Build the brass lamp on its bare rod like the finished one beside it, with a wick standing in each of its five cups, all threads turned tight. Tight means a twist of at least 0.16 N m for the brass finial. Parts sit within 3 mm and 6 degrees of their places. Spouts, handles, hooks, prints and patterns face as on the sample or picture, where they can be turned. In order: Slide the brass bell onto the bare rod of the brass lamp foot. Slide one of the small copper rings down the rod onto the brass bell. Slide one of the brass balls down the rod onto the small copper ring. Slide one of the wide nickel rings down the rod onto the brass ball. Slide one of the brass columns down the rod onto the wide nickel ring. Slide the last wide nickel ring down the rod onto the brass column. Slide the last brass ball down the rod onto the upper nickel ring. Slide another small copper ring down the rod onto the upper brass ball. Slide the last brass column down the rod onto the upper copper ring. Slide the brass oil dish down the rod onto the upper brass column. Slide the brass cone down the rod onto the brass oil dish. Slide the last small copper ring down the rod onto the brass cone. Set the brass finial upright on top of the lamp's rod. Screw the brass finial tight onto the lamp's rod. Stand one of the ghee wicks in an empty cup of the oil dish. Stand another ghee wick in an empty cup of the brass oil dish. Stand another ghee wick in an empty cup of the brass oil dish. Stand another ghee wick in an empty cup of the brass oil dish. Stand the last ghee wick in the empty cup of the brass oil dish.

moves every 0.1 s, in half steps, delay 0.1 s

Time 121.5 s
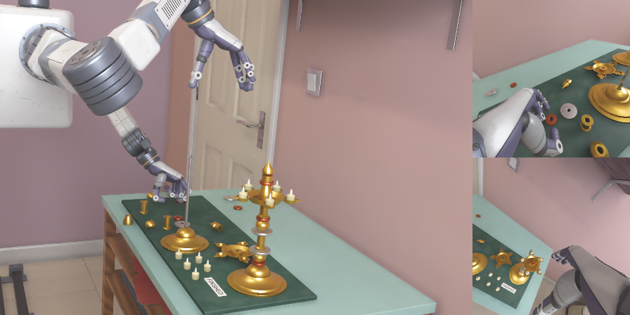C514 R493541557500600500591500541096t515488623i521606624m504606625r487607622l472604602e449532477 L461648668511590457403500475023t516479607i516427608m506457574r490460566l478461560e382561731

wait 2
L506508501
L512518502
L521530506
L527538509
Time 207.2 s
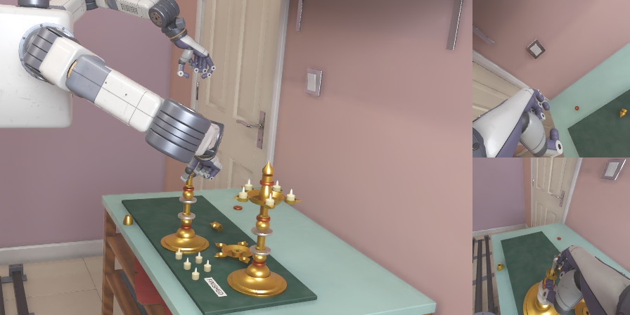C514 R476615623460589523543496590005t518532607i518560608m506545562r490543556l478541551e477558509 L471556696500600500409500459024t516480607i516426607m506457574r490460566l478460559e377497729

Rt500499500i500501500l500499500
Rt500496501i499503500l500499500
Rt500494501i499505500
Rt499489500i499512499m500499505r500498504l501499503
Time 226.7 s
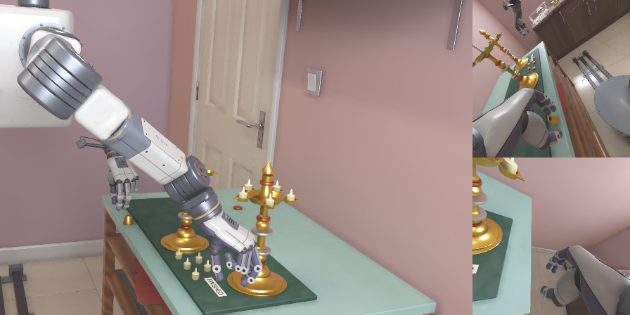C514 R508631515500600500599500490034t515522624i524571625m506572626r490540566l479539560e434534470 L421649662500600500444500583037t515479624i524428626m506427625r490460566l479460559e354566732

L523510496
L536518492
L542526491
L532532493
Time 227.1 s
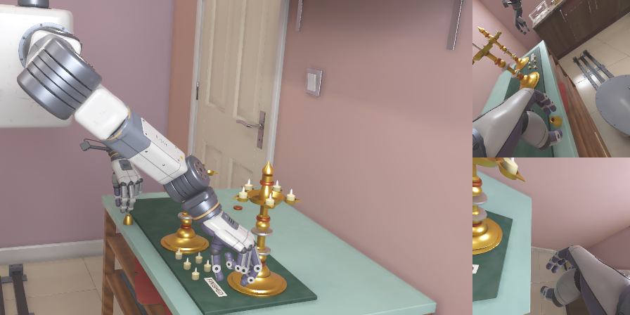C514 R508631515500600500599500490034t515522624i524571625m506572626r490540566l479539560e434534470 L426651661500600500444500583037t515479624i524428626m506427625r490460566l479460559e357569730

L515536497
R500500500 L502534498
L500528500t500495500i500506500m500505500
L500520500
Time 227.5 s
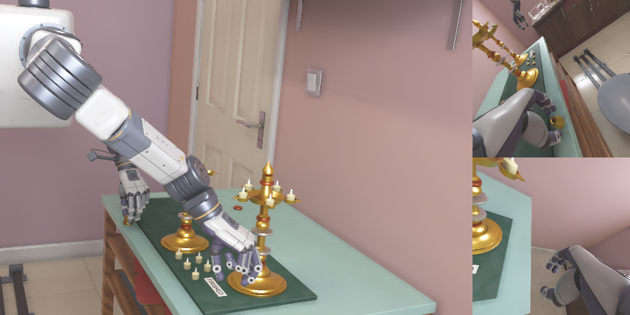C514 R508631515500600500599500490034t515522624i524571625m506572626r490540566l479539560e434534470 L430658660500600500444500583037t515479624i524428626m506427625r490460566l479460559e362574728

L500510500t500495500i500506500m500505500
Lt500495500i500506500m500505500
Li500506500m500505500
Lt500501500i500502499m500505500
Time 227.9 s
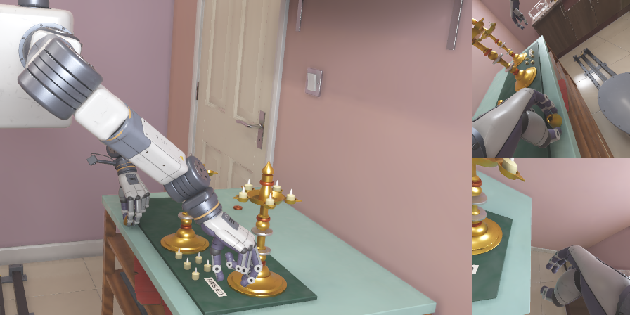C514 R508631515500600500599500490034t515522624i524571625m506572626r490540566l479539560e434534470 L430660660500600500444500583026t515474625i524433626m506433625r490460566l479460559e363575727

Lt500496499i499504499m500501499
Lt501489497i499506498m500503498r500500498l500500498
Lt501483496i499508498m500505498r500500497
Lt502483495i499509497m499506497l500500497
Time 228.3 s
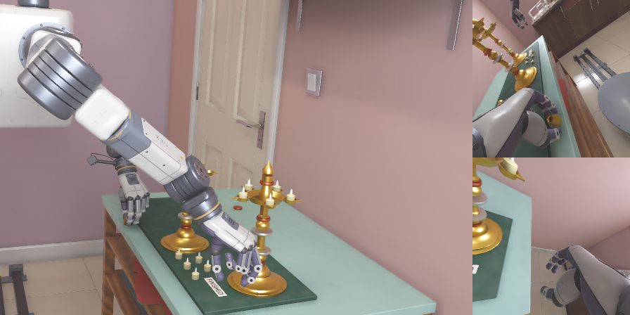C514 R508631515500600500599500490034t515522624i524571625m506572626r490540566l479539560e434534470 L430660660500600500444500583024t515474624i524435626m506435625r490460566l479460559e362575727

Lm499507498r500500497
L498502502i499510498r500500497l501500498
L498490502t502485496r500500497l501499498
L500476500r500500497l501499498
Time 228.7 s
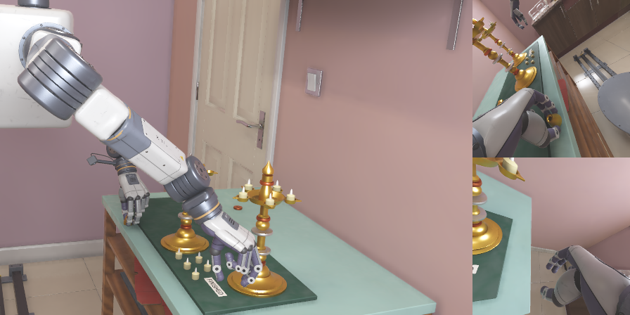C514 R508631515500600500599500490034t515522624i524571625m506572626r490540566l479539560e434534470 L430660660500600500444500583022t515472624i524435626m506435625r490460562l479460556e362575727

L507460495
L511446486500498500500t501488497i498507498m500508497r500499497l500500498
L521430471500494500500t499493498m500507497l500500498
L531418461500490500500t500496499i499503499m500503499r500499498l500500498
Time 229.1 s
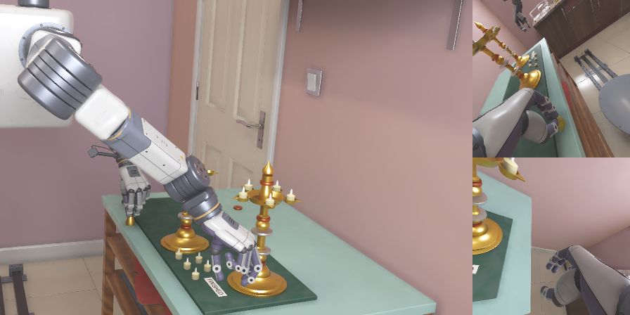C514 R508631515500600500599500490034t515522624i524571625m506572626r490540566l479539560e434534470 L431653659500600500443500582001t517459621i523445624m506442623r490460559l479459554e362573729

L537414454500484500500t499507504i501500502m501499503r500500508l500501507
L537410452500482500500t499507504
L527434464500486500500t499504503i501501501m501500502l500501506
L511472486t500498501i500505500m500504501
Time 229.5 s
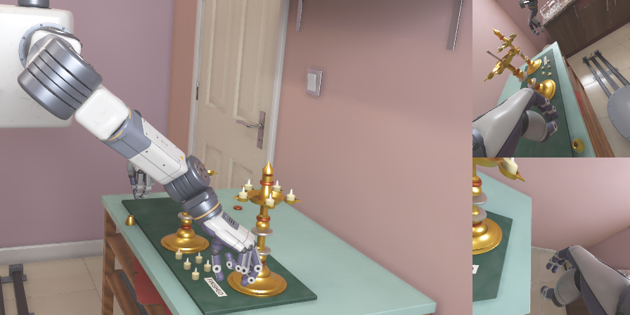C514 R508631515500600500599500490034t515522624i524571625m506572626r490540566l479539560e434534470 L439634649500600500435500576003t515462623i523445625m506443625r490460564l479461558e368575727

L502496498t500495500m500505500
Lt500495500i500503500m500505500
L500500500t500496500m500504500
Lt500502501i501494502m499504498
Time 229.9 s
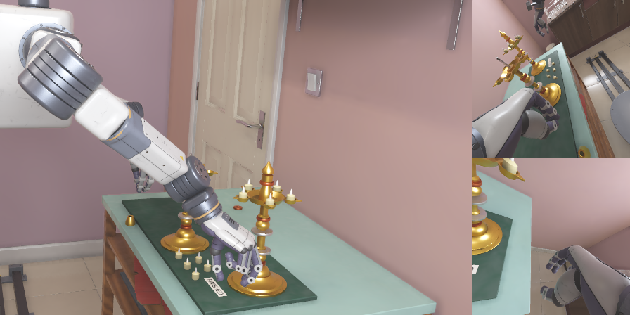C514 R508631515500600500599500490034t515522624i524571625m506572626r490540566l479539560e434534470 L440631647500600500433500574000t515460624i524449626m507447625r490459566l479461560e370575727

Lt499518503i501479504m498511486
Lt499532502i498461502m498514469
Lt501539500i493460498m499508459
Lt501536496i493470496m501499467
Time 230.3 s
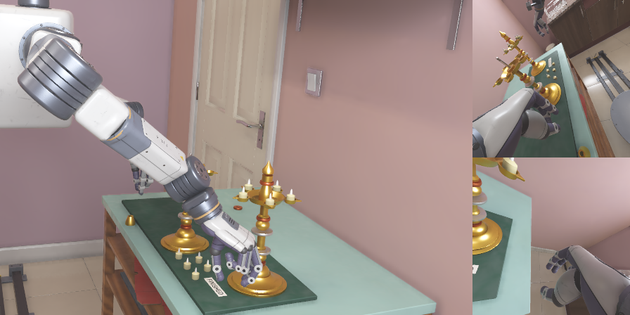C514 R508631515500600500599500490034t515522624i524571625m506572626r490540566l479539560e434534470 L440630647500600500433500574015t514474627i525429629m505459611r490459566l479461560e370575727

Lt501525496i495480495
Li496487496
Lm501498497
Lm501498497
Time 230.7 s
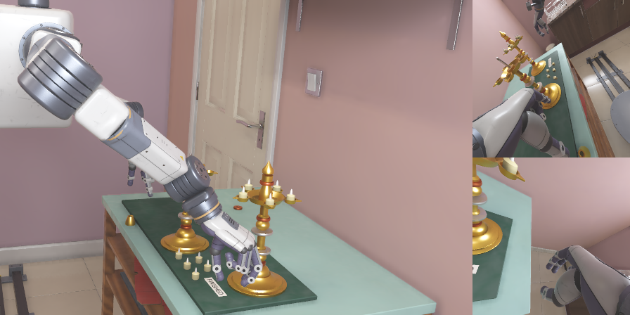C514 R508631515500600500599500490034t515522624i524571625m506572626r490540566l479539560e434534470 L440630647500600500433500574067t515510624i517397625m506459578r490459566l479461560e370575727

L498500502t499493501i499505501
L495506507t500485501i500511502
L490512512498502502500t500485499i500512501
L480522521495510505500t500488494i500513495
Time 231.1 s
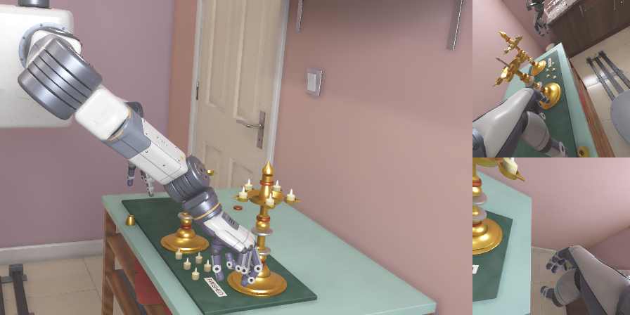C514 R508631515500600500599500490034t515522624i524571625m506572626r490540566l479539560e434534470 L440631648500600500433500574061t515505624i515400625m507457575r490459566l479461560e369575727

L474530530494516509500t500489488i500511491
L469538539492522513500t501489484i501513483
L466544545489526516500t501490488i501511487
L466542545489526516500t499498497i500503497
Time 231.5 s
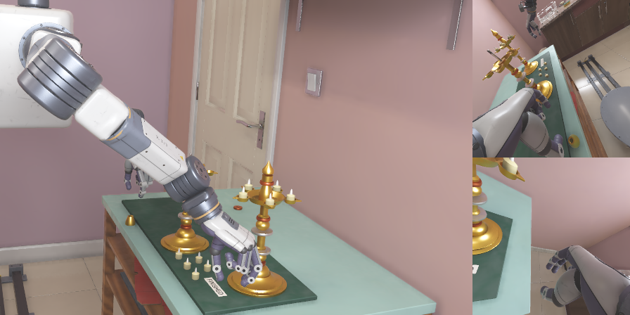C514 R508631515500600500599500490034t515522624i524571625m506572626r490540566l479539560e434534470 L434637654494600496441499581035t516488614i515418616m507457575r490459566l479461560e365571730

L466542543489524516500t500491498i501507500m500500498r500500498l500500499
L472540532492520513500t500497498i500502498m500500499r500501500l501500500
L482538521495514507500t500499497i500501496
L494532509t500501499i500500498r500500501l500500501
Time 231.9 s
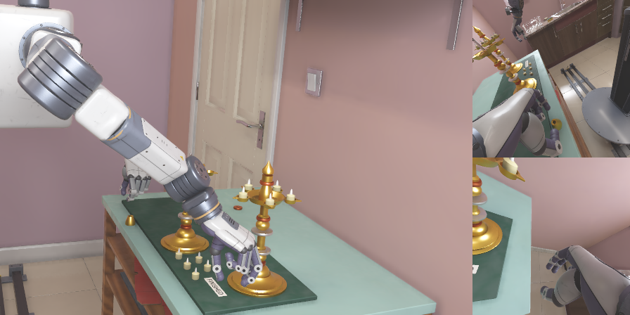C514 R508631515500600500599500490034t515522624i524571625m506572626r490540566l479539560e434534470 L427646662482598491456500590023t516479608i516426610m507457574r490460565l479461559e364569731

L502528502500502502500
L502518498i500501500
L502508498
hold
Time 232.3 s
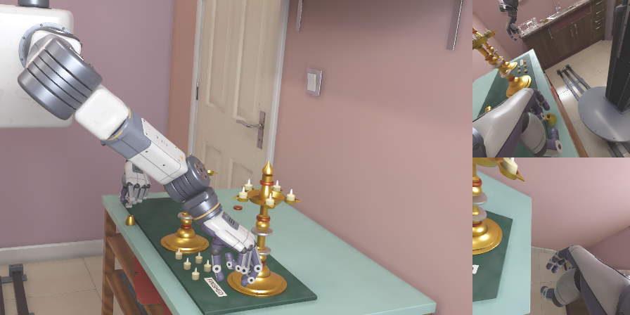C514 R508631515500600500599500490034t515522624i524571625m506572626r490540566l479539560e434534470 L426652663480597490459500591024t516480607i516426608m507457574r490460566l479461560e365572729

hold
L510506492
L519512485
L526522480
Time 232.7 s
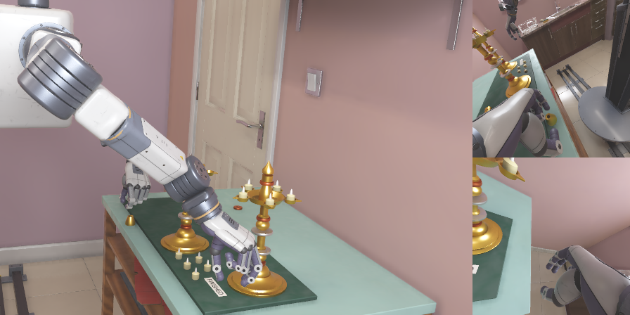C514 R508631515500600500599500490034t515522624i524571625m506572626r490540566l479539560e434534470 L427653663480597490459501591024t516480607i516426608m507457574r490460566l479461560e366573729

L526530480
L517536487
L505538495
L500536500
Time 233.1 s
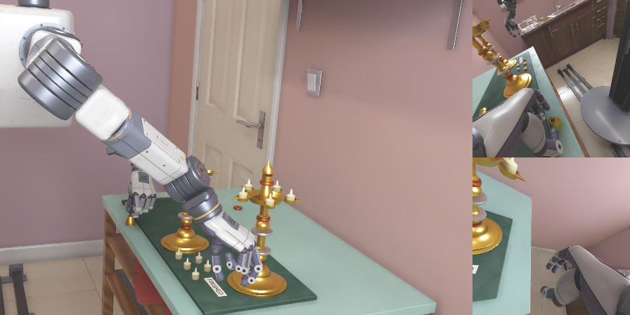C514 R508631515500600500599500490034t515522624i524571625m506572626r490540566l479539560e434534470 L432659659480597490459500591024t516480607i516426608m507457574r490460566l479461560e371578725

L500532500t501496500i501505500
L500520500
L500510500i501505500
Li500505500
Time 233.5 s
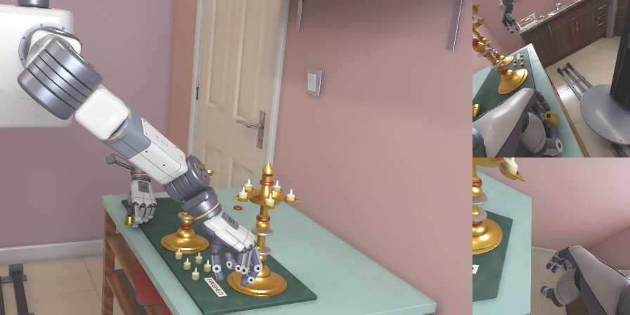C514 R508631515500600500599500490034t515522624i524571625m506572626r490540566l479539560e434534470 L432665659480597490459500591020t517478607i517430608m507457574r490460566l479461560e372581723

Lt500497500i500505500
L498504500500500500500i501505500
Lt500496500i501505500
Lt499499500i500501499
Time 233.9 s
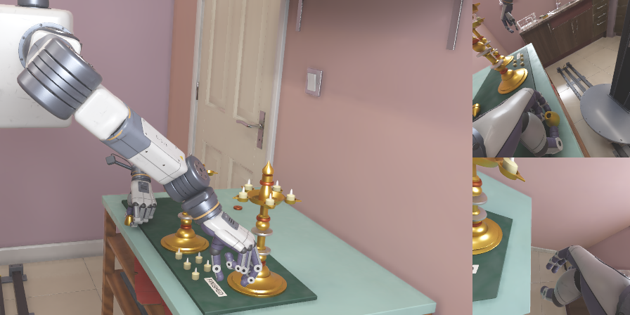C514 R508631515500600500599500490034t515522624i524571625m506572626r490540566l479539560e434534470 L432665659480598491459500591016t518476606i518435608m507457574r490460566l479461560e372581723

Lt499496499i500503498m500500499r500500498l500500498
Lt500494498i501506497m500500497r500500497l501500497
Lt500493498i501507497
L500500498t500493498i501509497m500500497r500500497l501499497
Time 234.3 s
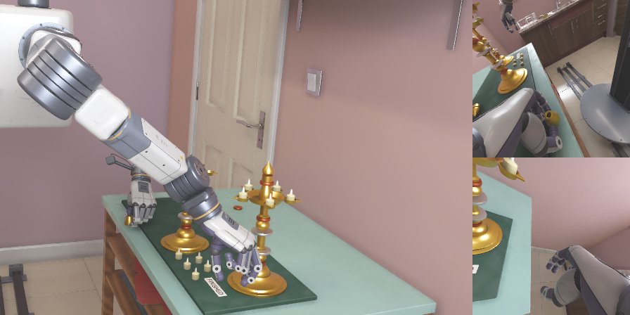C514 R508631515500600500599500490034t515522624i524571625m506572626r490540566l479539560e434534470 L432665659480598491459500591014t517475606i517435608m507457573r490460565l479461558e372581723

L498490498m500500497r500500497
L501476496i502510496m500500497l500500498
L503456492t500496498i501507497m500500497r500500497l500500498e504478513
L507440483500498500500t500498498i501505498m500500497l500500498
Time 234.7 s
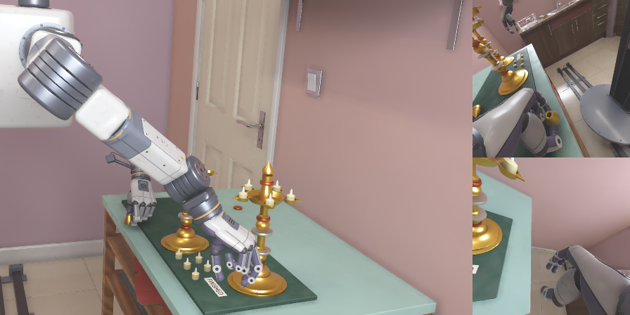C514 R508631515500600500599500490034t515522624i524571625m506572626r490540566l479539560e434534470 L432663659480597491459500591013t518474607i517435608m507456569r491460561l479460555e372580724

L514426468500492500500t500497498i501506498m500500497r499500497l500499498
L521416453500486500500t500496498i501507497m500500497r499499498l500499498
L524408447500480500500l500499498
L524406445500476500500t500495497i502508496m500499498r500499498
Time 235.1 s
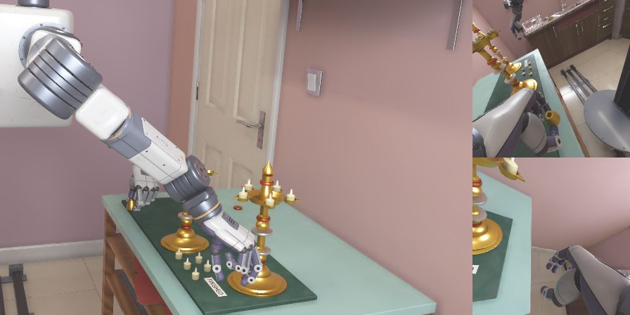C514 R508631515500600500599500490034t515522624i524571625m506572626r490540566l479539560e434534470 L435648652480598490454500589013t518474607i517435609m507456565r490460558l479459553e374575726

L524406443500474502500t500494497i502509496r500499499l500499499
L522408443500474502500m500499499r500499499
L524406443498474500500r500499499
L524406445498474500500r500499499e549494488
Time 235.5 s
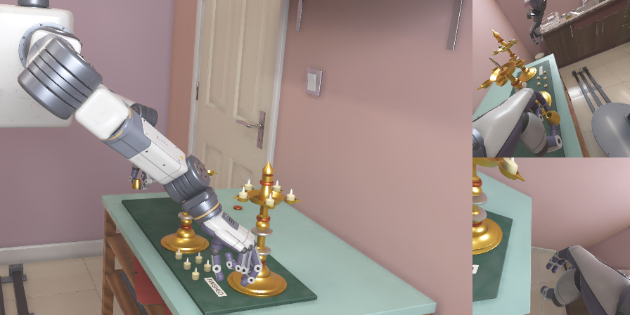C514 R508631515500600500599500490034t515522624i524571625m506572626r490540566l479539560e434534470 L440625639483598486436500577014t518474607i518435609m507455563r490458557l478458551e381573726

L528406446500474500500r500499499
L535408449500472502500
L550416456500470502500
L566424463500468500500
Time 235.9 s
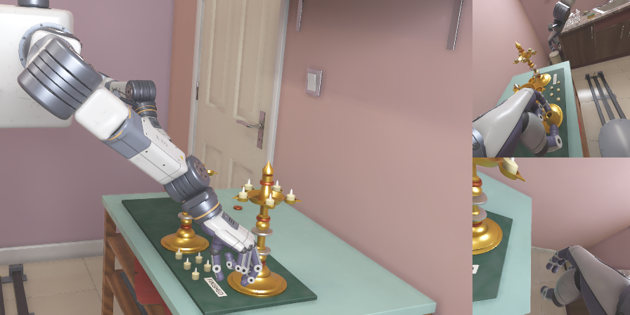C514 R508631515500600500599500490034t515522624i524571625m506572626r490540566l479539560e434534470 L446608629486598483424500565014t518474607i518435609m507455563r490457556l478458551e392572723

L583436476500470500500
L592450488500474500500
L588470495500482500500
L573488499500490500500
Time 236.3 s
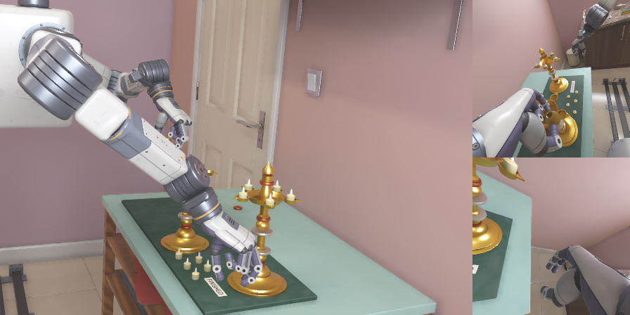C514 R508631515500600500599500490034t515522624i524571625m506572626r490540566l479539560e434534470 L463594623489597481412500547014t518474607i518435609m507455563r490457556l478458551e408569715

L553502497
L534512494
L515512495
L505506497
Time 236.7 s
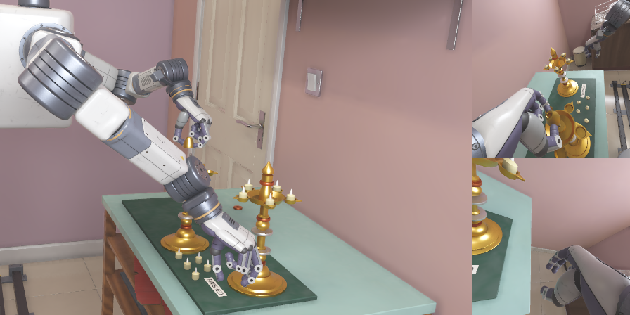C514 R508631515500600500599500490034t515522624i524571625m506572626r490540566l479539560e434534470 L476594622490597480410499543014t518474607i518435609m507455563r490457556l478458551e414569710

L502502498
hold
hold
hold
L500506502
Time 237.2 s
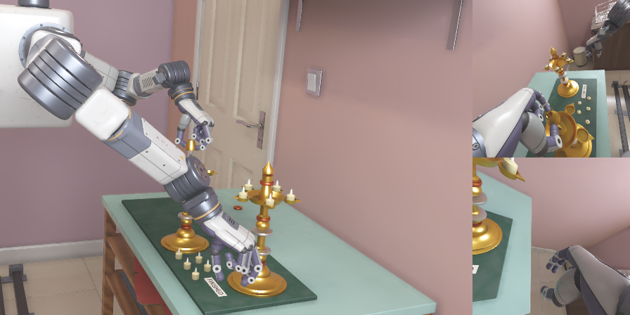C514 R508631515500600500599500490034t515522624i524571625m506572626r490540566l479539560e434534470 L477594622490597480410500543014t518474607i518435609m507455563r490457556l478458551e415569709

L501512504
L501516506500500502500
L499516504
L500518502
